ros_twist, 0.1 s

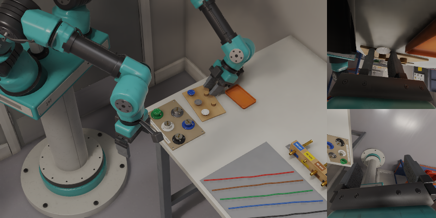R 675 -320 257, 0 0 -100, 0 -100 0, 94. L 669 174 23, -36 -53 -77, 86 -51 -4, 32. Camera 1308 -1092 1499, -37 55 -75, 85 53 -3

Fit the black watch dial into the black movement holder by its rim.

right_twist: {linear: {x: 0.000, y: 0.000, z: 0.000}, angular: {x: 0.00, y: 0.00, z: 0.00}}
right_gripper: {position: 0.094}
left_twist: {linear: {x: 0.000, y: -0.001, z: 0.001}, angular: {x: 0.07, y: -0.04, z: 0.00}}
left_gripper: {position: 0.022}
